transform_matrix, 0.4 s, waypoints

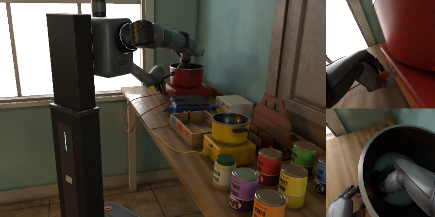R 670 41 115, -47 30 -83, 88 8 -47, 0, tips 16 42 123, 24 54 125, 6 51 124, -13 41 61. L 605 81 40, 38 -5 -92, -54 -82 -18, 19, tips 17 -26 124, 25 -62 125, 6 -60 125, -13 -40 67. Base. Camera -924 -1166 574, 74 60 -31, 64 -77 1
right matrix: 0.077 0.878 -0.472 0.670 0.950 0.079 0.303 0.041 0.303 -0.472 -0.828 0.115; gripper: 0.000; thumb: 0.016 0.042 0.123; index: 0.024 0.054 0.125; middle: 0.006 0.051 0.124; ring: -0.013 0.041 0.061
left matrix: 0.746 -0.544 0.384 0.605 -0.570 -0.820 -0.053 0.081 0.343 -0.179 -0.922 0.040; gripper: 0.019; thumb: 0.017 -0.026 0.124; index: 0.025 -0.062 0.125; middle: 0.006 -0.060 0.125; ring: -0.013 -0.040 0.067
base: 0.000 0.000 0.000

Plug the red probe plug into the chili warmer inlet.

right matrix: 0.077 0.878 -0.472 0.667 0.950 0.079 0.303 0.042 0.303 -0.472 -0.828 0.115; thumb: 0.017 0.045 0.122; index: 0.024 0.052 0.124; middle: 0.006 0.050 0.123; ring: -0.013 0.041 0.060
left matrix: 0.759 -0.531 0.377 0.606 -0.556 -0.830 -0.049 0.079 0.338 -0.173 -0.925 0.040; gripper: 0.002; thumb: 0.018 -0.043 0.119; index: 0.024 -0.053 0.122; middle: 0.006 -0.051 0.121
